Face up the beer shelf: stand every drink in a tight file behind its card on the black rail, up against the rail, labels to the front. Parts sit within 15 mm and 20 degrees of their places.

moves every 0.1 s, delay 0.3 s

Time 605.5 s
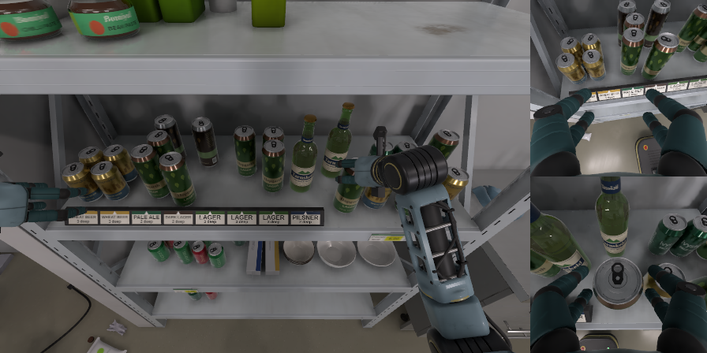C545 R558603356500571571600500499077t519453631i519547631m481546631r481454631e578614262 L400588321511571570599500485071t519543631i519456631m481457631r481544631e396607234 E500545

Rt500508499i500487498m500487498r500513498
Rt500515497i500477495m500476495r500524495
Rt500519496i500472493m500471493r500529493
hold
R501499498
R501496498
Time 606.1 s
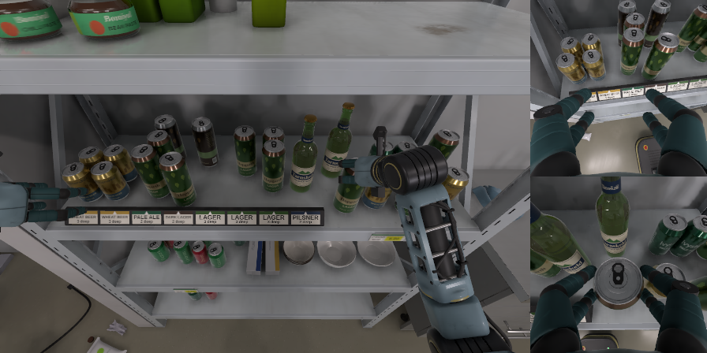C545 R558603356500571571600500500053t519465631i519535631m481536631r481464631e578614262 L400588321511571570599500485071t519543631i519456631m481457631r481544631e396607234 E500545

R501494499499500500500
R501491499
R500491498499500500500
hold
R500495497
hold
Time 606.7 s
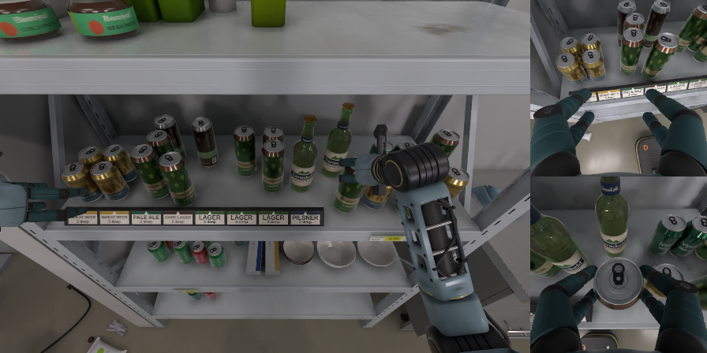C545 R558602356500571570600500499052t519466630i519535631m481536631r481464631e578613263 L400588321511571569599500485071t519543631i519456631m481457631r481544631e396607233 E500545

hold
hold
R498489498
R494480498e499492514
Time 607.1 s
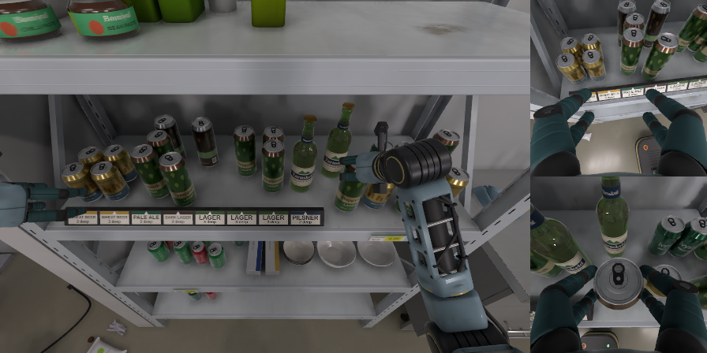C545 R558601355500572570600500499052t519466630i519535631m481536631r481464631e578613264 L400588321511571570599500485071t519543631i519456631m481457631r481544631e396607233 E500545

R484475496e495490519
R474476495
R462482494
R453489494
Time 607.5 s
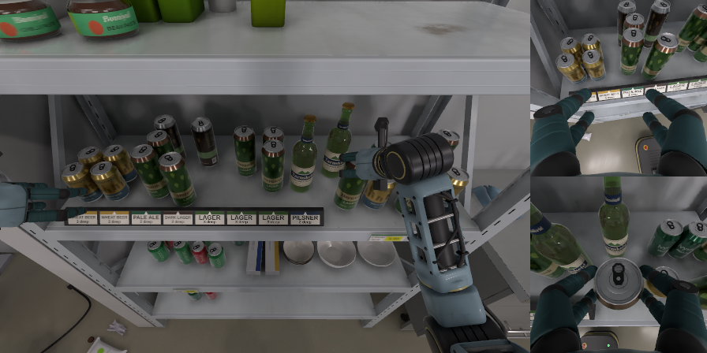C545 R556597355500572570600500499052t519466630i519535631m481536631r481464631e577612266 L400588321510571569599500485071t519543631i519456631m481457631r481544631e396607233 E500545

R446495493
R443497493
R443498494e470495513
R442498496e470493513
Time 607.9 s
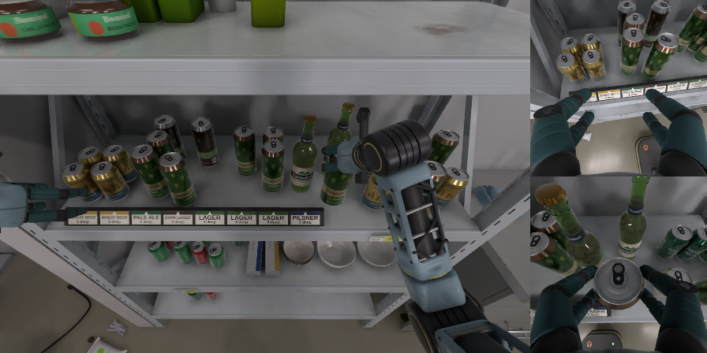C545 R543592354501572570600500499052t519466630i519535631m481536631r481464631e572610272 L400588321510571569599500486071t519543631i519456631m481457631r481544631e396607233 E500545

R443498499
R445498503
R453498507
R462499509
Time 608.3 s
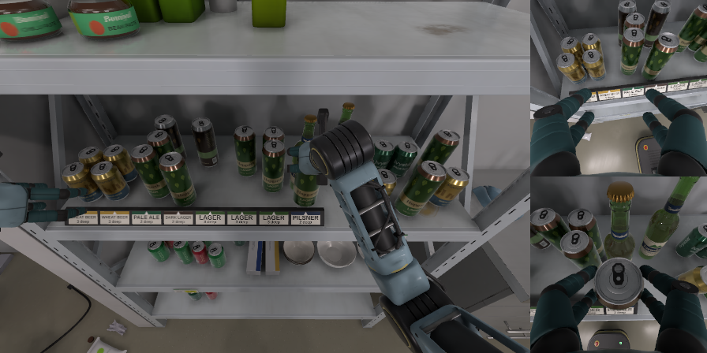C545 R524592353501572570600499499052t519466630i519535631m481535631r481464631e562608276 L400588321510571569599500486071t519543631i519456631m481457631r481544631e396607233 E500545

R475501508
R486505505
R495510502
R499516500
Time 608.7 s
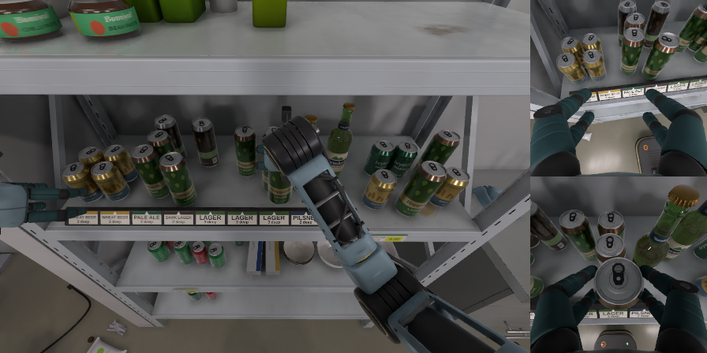C545 R508593356501572569600499499052t519466630i519535631m481535631r481464631e552604280 L400588321511571569599499486071t519543631i519456631m481457631r481544631e397607233 E500545

R501519498e507508493
R501521496
R501518496
R501514496
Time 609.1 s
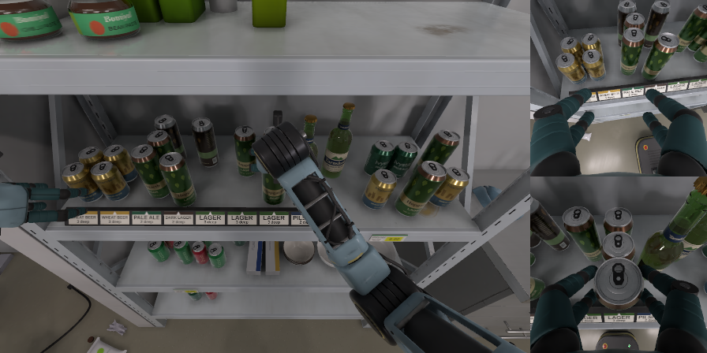C545 R505597358501572570600500499052t519466630i519535631m481536631r481464631e550605280 L400588321511571569599500485071t519543631i519456631m481457631r481544631e396607233 E500545

R502507497
hold
hold
hold
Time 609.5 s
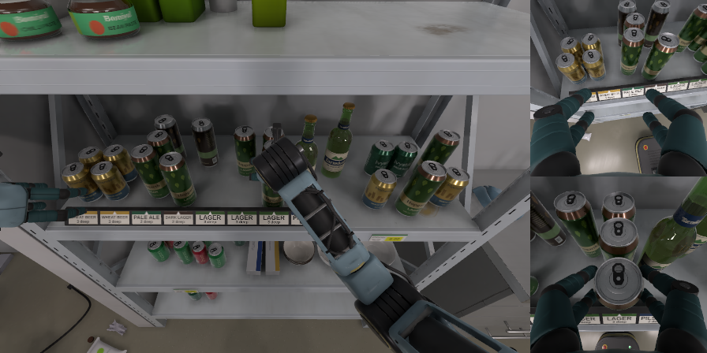C545 R505603357500572570600500499052t519466630i519535631m481536631r481464631e552607277 L400588321511571569599499485071t519543631i519456631m481457631r481544631e396607233 E500545

hold
R502501499t500508499i500486498m500486498r500514498
Rt499500500i500501500m500501500r500501500
R502500499t500498500i500502500m500502500r500498500
Rt500496500i500504500m500504500r500496500
Rt500490500i500510500m500510500r500490500
R501497499t500489500i500511500r500489500
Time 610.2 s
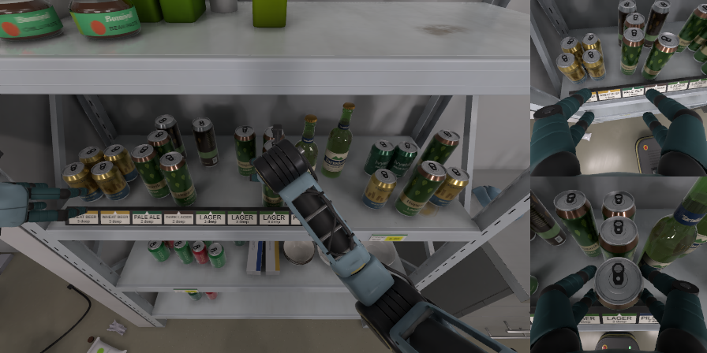C545 R505603357500571570600500500055t519464630i519536631m481537631r481463631e552608277 L400588321511571570599499485071t519543631i519456631m481457631r481544631e396607234 E500545

R501490496t500493500i500508500m500506500r500493500
R503481493500499500500i500503500r500498500
R508471490501498500500t500501500
R515466489502497500500r500501500
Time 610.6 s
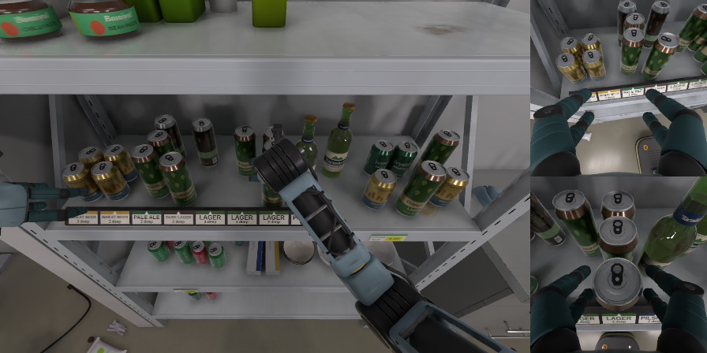C545 R505603357500572570600500499074t519454631i519545631m481545631r481454631e552608277 L400588321511571569599500485071t519543631i519456631m481457631r481544631e396607234 E500545

R526468492504496500500e516496506
R537474497505495500500
R549484507506493500500
R558492515507491501500
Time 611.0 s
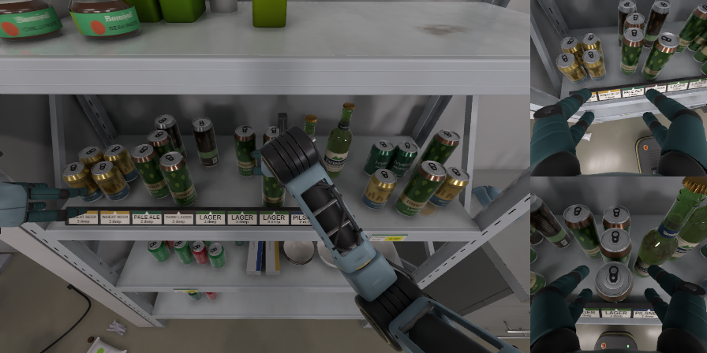C545 R508594354498571571600500502076t519454631i519546631m481546631r481453631e552606278 L400588321511571570599499485071t519543631i519456631m481457631r481544631e396607234 E500545

R564497521508490501500
R567499524509490501500e547505482
R568499525509490501500
R567499525508489501500
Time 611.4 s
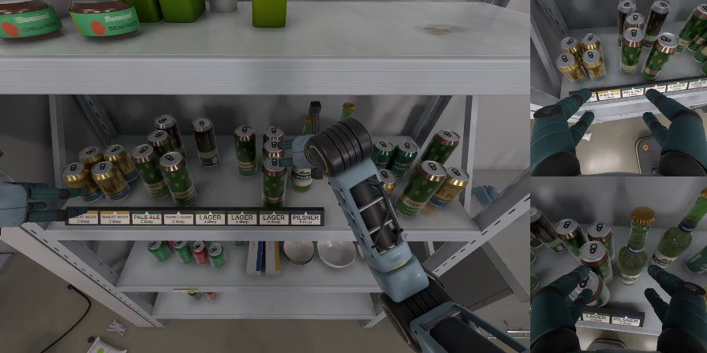C545 R524589357491566575599500511076t519454631i519546631m481546631r481454631e562607278 L400588321511571570599499485071t519543631i519456631m481457631r481544631e396607234 E500545

R564499525506489501500
R560499524504490501500
R549499520503492501500
R536499514502494501500
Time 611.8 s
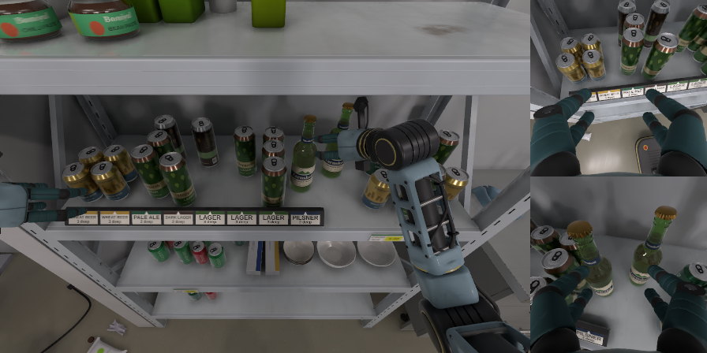C545 R546589367481558579597500524075t519454631i519546631m481546631r481454631e577608272 L400588321511571570599499485071t519543631i519456631m481457631r481544631e396607234 E500545

R521499507
hold
hold
R500499499
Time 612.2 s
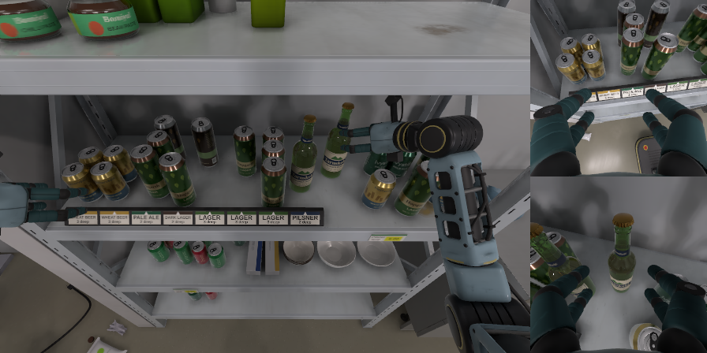C545 R561589373472556578594500533075t519454631i519546631m481546631r481454631e585606271 L400588321511571570599500485071t519543631i519456631m481457631r481544631e396607233 E500545

hold
hold
hold
hold
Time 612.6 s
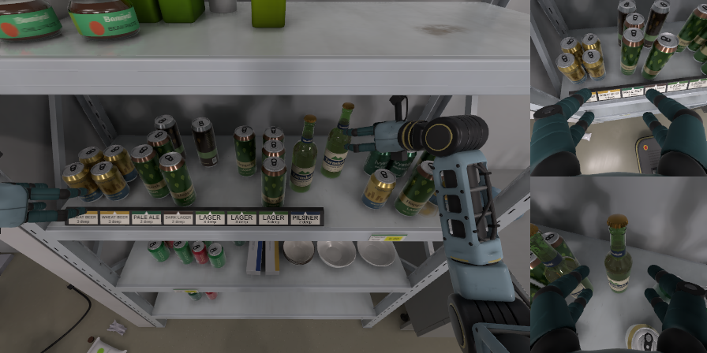C545 R562588374472556578594500534075t519454631i519546631m481546631r481454631e586605271 L400588321511571570599500485071t519543631i519456631m481457631r481544631e396607234 E500545

R500500499
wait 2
R497506505502499500500t500497500i500502500m500503500r500498500
R495514513503499501500
R491524522505500501500
R489530529506500502500
R488534532506500502500i500501500
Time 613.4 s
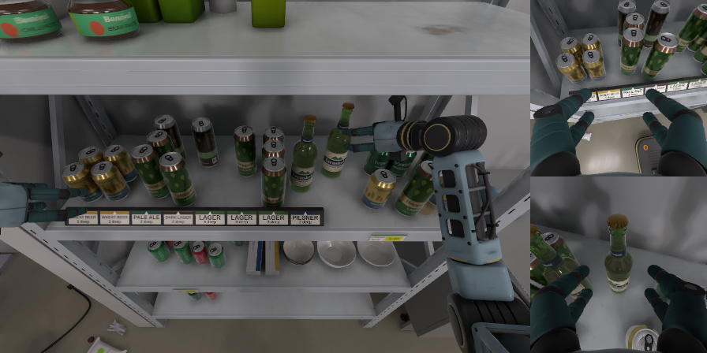C545 R562589375472555578594500534076t519454631i519546631m481546631r481454631e586605271 L400588321511571570599500485071t519543631i519456631m481457631r481544631e396607234 E500545

R488535531505500502500
R490530526504501501500
R493523519
R496513511
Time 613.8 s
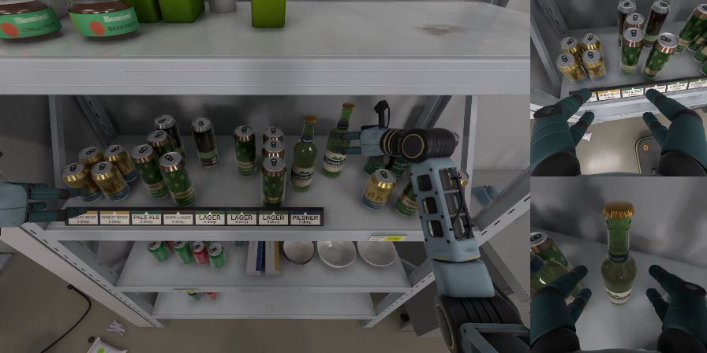C545 R558598384470550581594500535080t519451631i519548631m481548631r481452631e581607272 L400588321510571570599500485071t519543631i519456631m481457631r481544631e396607234 E500545

R499506504501500500500
hold
hold
hold
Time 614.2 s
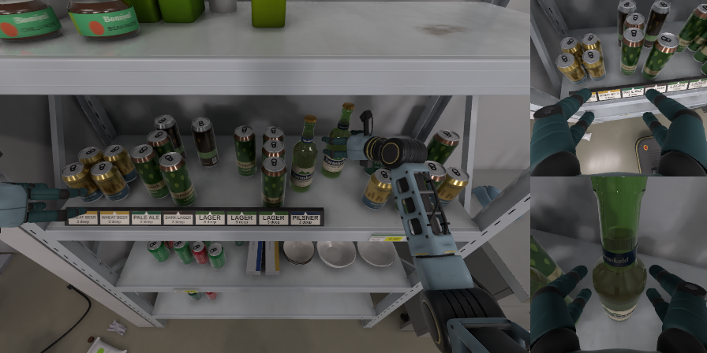C545 R555607392470547583594500534080t519451631i519548631m481548631r481452631e577607274 L400588321511571570599500485071t519543631i519456631m481457631r481544631e396607233 E500545

Rt500507500i500494500m500494500r500506500
Rt500513500i500488500m500488500r500512500
Rt500513500i500488500m500488500r500512500
Rt500506500i500489500m500489500r500511500
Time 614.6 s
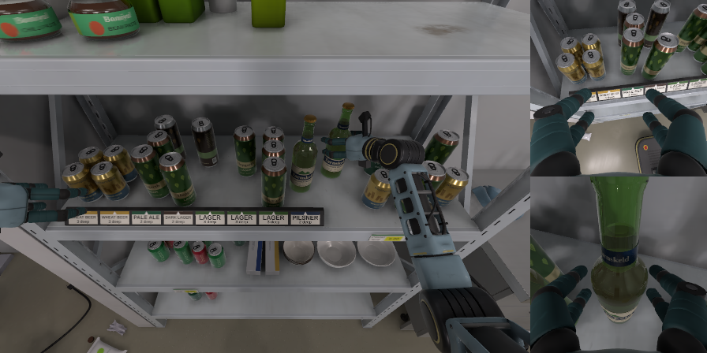C545 R555607392470547583594500534080t519451631i519548631m481548631r481452631e577607274 L400588321511571570599500485071t519543631i519456631m481457631r481544631e396607233 E500545

Rt500500501i500501500m500500499r500505500
Rt500510499i500485498m500486498r500514498
Rt500521497i500470494m500471494r500529494
Rt500529492i500457487m500458487r500541487
Rt500527493
R501497499i500459487r500539487
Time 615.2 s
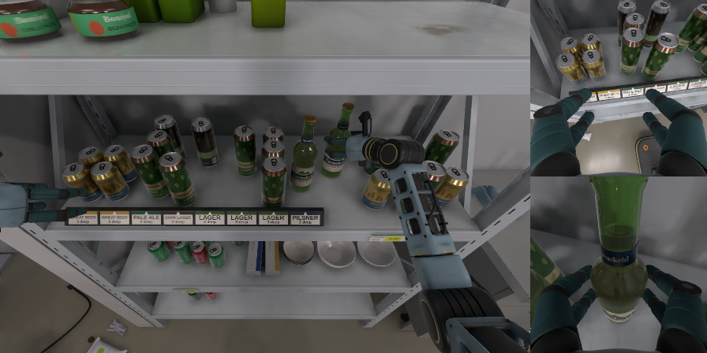C545 R555607392470547583594500534059t519463631i519539631m481539631r481463631e577607274 L400588321511571570599500485071t519543631i519456631m481457631r481544631e396607233 E500545

R501494499500500500500i500460488m500461488r500538488
R501492499499500500500t500525493i500461488r500537488
R500490499
R500490498t500524494i500462489m500462489r500536489
hold
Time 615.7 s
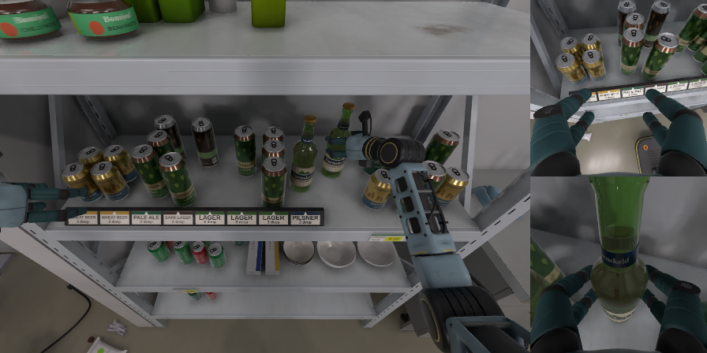C545 R555607392470548582594500534057t519464631i519538631m481538631r481464631e577606274 L400588321511571569599500485071t519543631i519456631m481457631r481544631e396607233 E500545

R500493496
hold
R501496497
hold
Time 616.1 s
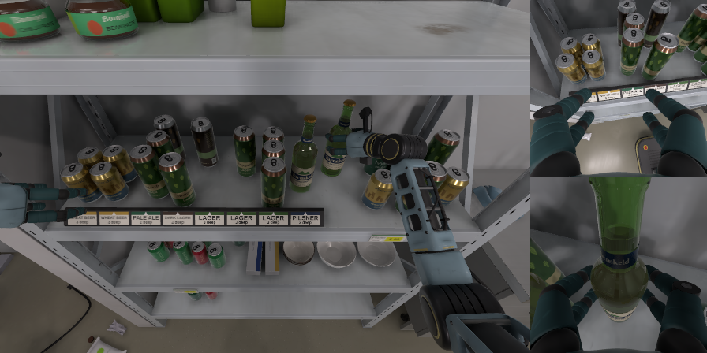C545 R555605392470549582594500534057t519464630i519538631m481538631r481464631e577606275 L400588321511571569599500485071t519543631i519456631m481457631r481544631e396607233 E500545

R499497492
R496497483
R494497472500499500500
R492497465501498500500e508512478
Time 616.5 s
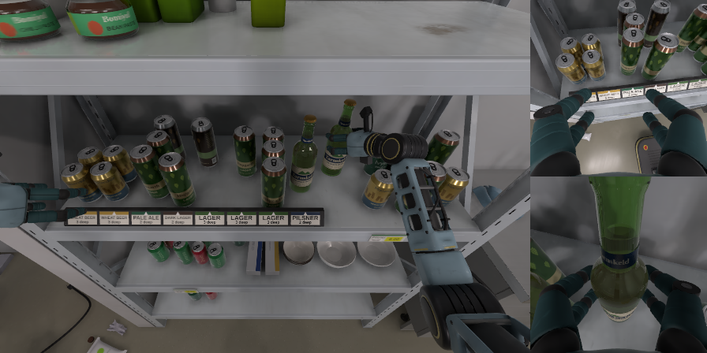C545 R555605392470549582594500534057t519464630i519538631m481538631r481464631e577606275 L400588321511571569599500485071t519543631i519456631m481457631r481544631e396607233 E500545

R490496459
R487494454500497500500
R484487450500497500500
R480477448500496500500
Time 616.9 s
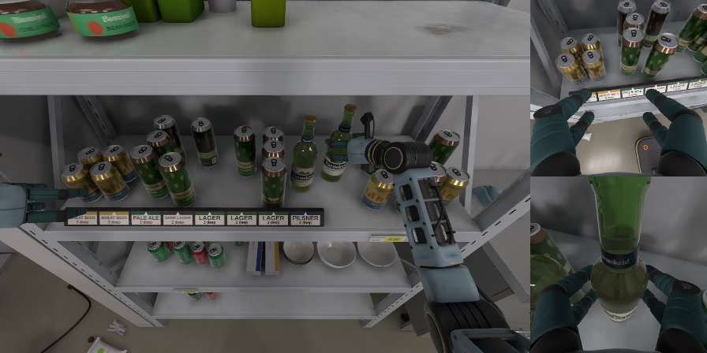C545 R553605383469548582594500535057t519464630i519538631m481538631r481464631e578609269 L400588321511571569599500485071t519543631i519456631m481457631r481544631e396607233 E500545

R474473450500496500500
R468477454500496500500
R463485463500496500500
R458492475
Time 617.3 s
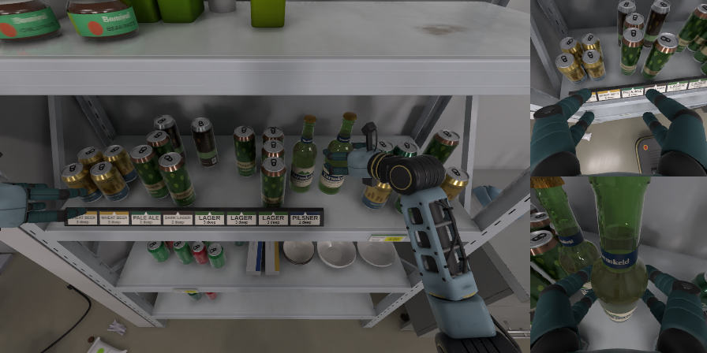C545 R548600367467548581592499538057t519464630i519538631m481538631r481464631e580614260 L400588321511571569599500485071t519543631i519456631m481457631r481544631e396607233 E500545

R460496488500497501500
R466499498500497501500
R478504503
R488511503
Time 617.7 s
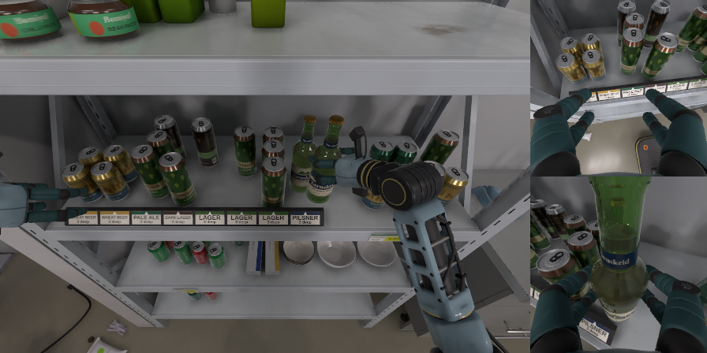C545 R535596357464549580591499541057t519464630i519538631m481538631r481464631e578616256 L400588321511571569599500485071t519543631i519456631m481457631r481544631e396607233 E500545

R496517500
R500521496i500463489m500463489e503504488
R501521494e504504487
R501518495e504503489
